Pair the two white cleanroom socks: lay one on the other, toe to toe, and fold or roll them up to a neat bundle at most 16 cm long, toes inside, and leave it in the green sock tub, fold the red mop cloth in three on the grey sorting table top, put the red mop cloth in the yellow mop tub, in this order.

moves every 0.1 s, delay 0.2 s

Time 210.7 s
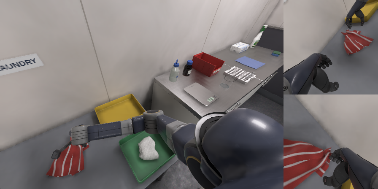C545 R416661316499600502424498565060t515510624i521584625m504584625r487584622l472587609e515613315 L363645251500600500519500402060t515491624i521416625m504415626r487416622l472413609e419629184 E468544

R490520509500509500500
R492523507500507501500
R496522504500504501500
R500517501
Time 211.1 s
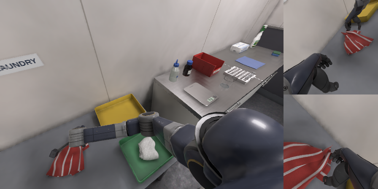C545 R412669319499600501431499573058t515510624i521584625m504583625r487584622l472586610e510613312 L363645251500600500519500402060t515491624i521416625m504415626r487416622l472413609e419629184 E468544

R501512500
R501508500
R501505500t500503500i500497500m500497500r500497500l500497500
Rt500507500m500499500r500494500l500494500
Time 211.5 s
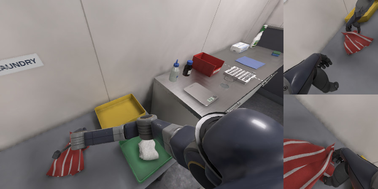C545 R411676320499600501433498574058t515510624i521584625m504583625r487584622l472586610e508615310 L363645251500600500519500402060t515491624i521416625m504415626r487416622l472413609e419629184 E468544

Rt501513499i500494500m500498500
R501504500500500500500t501518498i500492499m500496500r500496500
Rt501515498i500491499m500495500r500497500l500498500
R502504499501500500500t501511498i500491499m500494500r500495500l500496500e499498502
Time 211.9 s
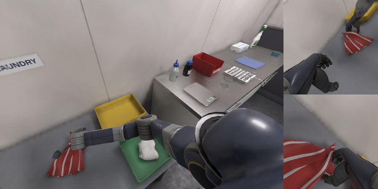C545 R411676320498600502433497574048t515518624i521581625m504581624r487579622l472580610e508615310 L363645251500600500519500402060t515491624i521416625m504415626r487416622l472413609e419629184 E468544

R502503499t500508499i500491500m500494500r500494500l500494500e499498502
Rt500506499i500492499m500495500r500494500l500494500
R502502500500500500500t500505499i500493499m500496500r500495500l500495500
R502502500t500505499i500493499m500496500r500495500l500495500
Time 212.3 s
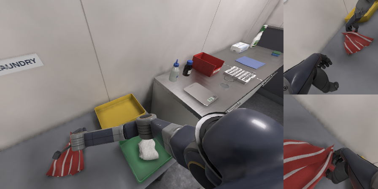C545 R410676321497600503433496574024t516533622i521572625m504572624r487572622l472574610e507614310 L363645251500600500519500402060t515491624i521416625m504415626r487416622l472413609e419629184 E468544

R502501500500500500500m500497500
R502501500501500500500t500504500i500494500m500497501r500497500l500497500
R501501500501500501500m500498501r500497500l500497500
R501500500t500504499i500495499m500497500r500496500l500497500
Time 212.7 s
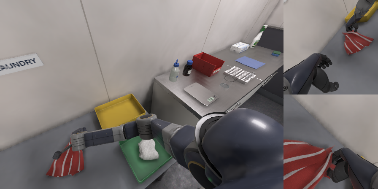C545 R410676321496600505433494574015t516537621i521566624m504568624r487567622l472569610e508615310 L363645251500600500519500402060t515491624i521416625m504415626r487416622l472413609e419629184 E468544

Rt500505499i500494499m500497500r500496500l500496500
R501501500500500500500m500497500r500497500
Ri500495499r500498500l500497500
R501500500501500500500t501505499i500495499m500498500r500498500
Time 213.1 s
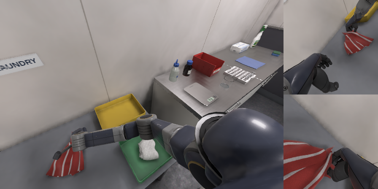C545 R410676321495600505433493574010t515539621i521564624m504565624r487563622l472565610e508615310 L363645251500600500519500402060t515491624i521416625m504415626r487416622l472413609e419629184 E468544

Rt501506498i500495499m500498500r500498500l501498500
R501500501500500501500i499495499m500498500
R501500501500500501500t501506498i499494499m500497500r500498500l500498500
hold
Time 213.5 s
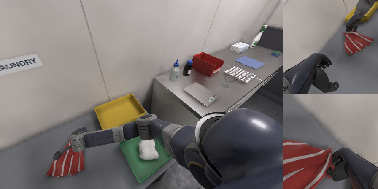C545 R410676322495600506433492574008t515540621i521562624m504563624r488561622l472563610e508615310 L363645251500600500519500402060t515491624i521416625m504415626r487416622l472413609e419629184 E468544

R501500500
R501499500t502507498i500494498m500498499r500499500l500499500
R501497500r500499500
R501493500
R501490500m500498500l500499500
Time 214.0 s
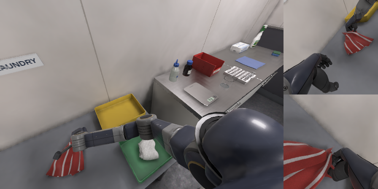C545 R409676322495600506433492574006t514540621i521561624m504561624r488559622l472561610e508615310 L363645251500600500519500402060t515491624i521416625m504415626r487416622l472413609e419629184 E468544

R502487499499500499500
R502486499r500499500
R502488499t502507498i500495499
R502491499m500498499
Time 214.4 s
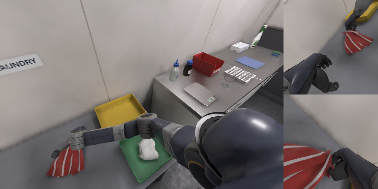C545 R410671322496600505433493574005t514541621i521560624m504561624r488558622l472560610e508614311 L363645251500600500519500402060t515491624i521416625m504415626r487416622l472413609e419629184 E468544

Rl500499500
Ri499494499m500497500r500499500
R502499499
Rt502508497m500497499
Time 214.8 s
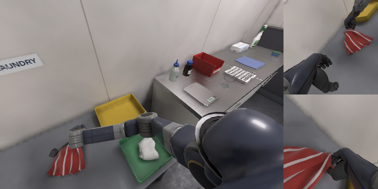C545 R410669321496600505433493574004t514541622i521559624m504560624r488557622l472559610e508613311 L363645251500600500519500402060t515491624i521416625m504415626r487416622l472413609e419629184 E468544

Rt502509497i500494498m500496499r500499500l500499500
hold
Rr500499500
Ri500494498r500499500l501499500
Rt502510497
R501497499 L502499499
R501492499i499493498l500499500 L502498497502500501500
R500484497m500496499r500499500 L503496494504500501500e509505505
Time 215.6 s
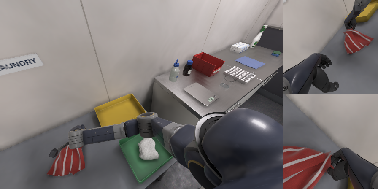C545 R410669321496600505433493574004t514541622i521559625m504559625r488555622l473557610e509613311 L363645251500600500519500402060t515491624i521416625m504415626r487416622l472413609e419629184 E468544

R500475496501500501500 L505493491506500501500e514507508
R501467494t502511496l500499500 L506491489507500502500e516509509
R501462493501500501500i500492497m500496498r500499500e495488508 L507490488507500502500e517509511
R501459490e493486508 L509488489507500502500e515508513
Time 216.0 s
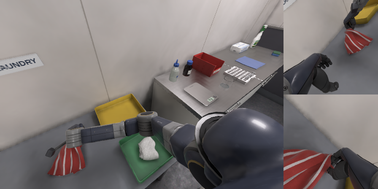C545 R410661320495600506434492574004t514541623i521559625m504559625r488554622l473557610e508611313 L364643248499600507519507402060t515491624i521416625m504415626r487416622l472413609e425633186 E468544

R501456487e490485506 L512485490507501502500e513507513
R501455485e488485505 L514484491506501501500e511506512
R501453484e486483504 L515483492506500501500e509505511
R501453483e484481503 L515482492506500501500e508504511
